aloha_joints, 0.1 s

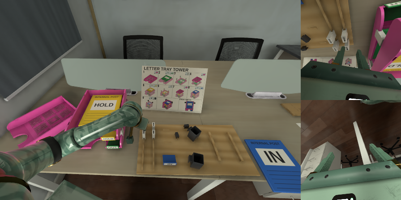R joints -45 -3 19 122 39 -59 -8, 169 -326 725, 41 0 -91, -2 100 -1, 110. L joints 29 34 -42 117 61 -117 86, 451 208 875, 39 8 -92, 1 100 8, 35. Torso joints 364. Base. Head 20 44. Camera 134 28 1405, 68 25 -69, 34 -94 0
[0.499, 0.598, -0.739, 2.038, 1.065, -2.043, 1.493, 0.32, -0.786, -0.048, 0.331, 2.134, 0.680, -1.025, -0.145, 1.00, 0.364, 0.000, 0.000, 0.000, 0.349, 0.767]

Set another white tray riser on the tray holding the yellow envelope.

[0.474, 0.520, -0.746, 1.988, 0.959, -2.047, 1.637, 0.32, -0.786, -0.048, 0.331, 2.134, 0.681, -1.025, -0.145, 1.00, 0.364, 0.000, 0.000, 0.000, 0.347, 0.769]
